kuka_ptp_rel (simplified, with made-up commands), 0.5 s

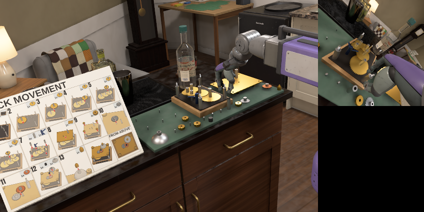R joints -19 92 37 -2 -54 -1, 646 210 79, 3 -4 -100, 94 34 1, 24, tips 15 28 122, 24 67 123, 6 67 123, -9 32 78, -18 33 70. Torso joints 710. Base. Camera -411 626 599, 88 -13 -45, -21 -97 -12

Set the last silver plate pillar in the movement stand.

PTP_REL {A1 -2.35, A2 4.45, A3 -1.9, A4 -8.11, A5 -5.61, A6 13.94}
SET_index({index_x 0.0, index_y 1.1, index_z 0.0})
